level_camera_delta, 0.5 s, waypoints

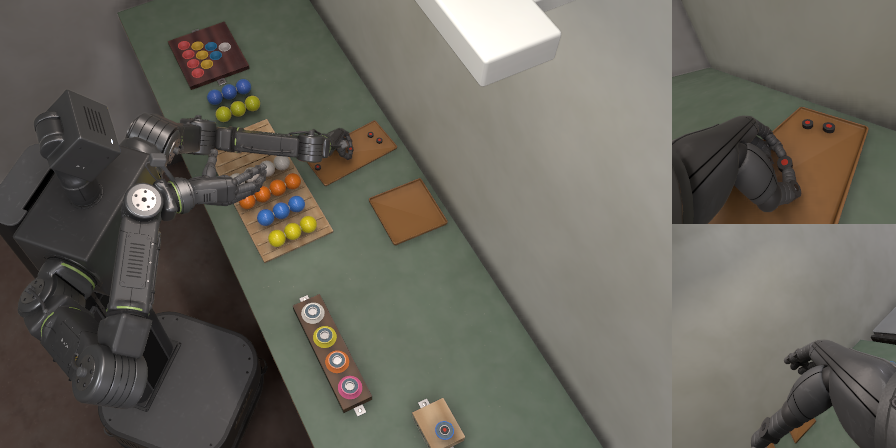R -221 1144 845, 35 28 89, 93 4 -37, 81, tips 13 -10 103, 18 89 104, 3 90 105, -11 90 102, -24 88 86. L -14 1725 1306, 54 84 -1, 0 -1 -100, 7, tips 15 -25 90, 15 -51 91, 5 -37 56, -8 -35 50, -18 -34 46. Base. Camera 1729, -3 85 52, 100 3 0

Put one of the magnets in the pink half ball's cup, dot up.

R500500500500500500500 L500430460500530500497t500499500i500503498m500500501r500500501l500500500 B500500500
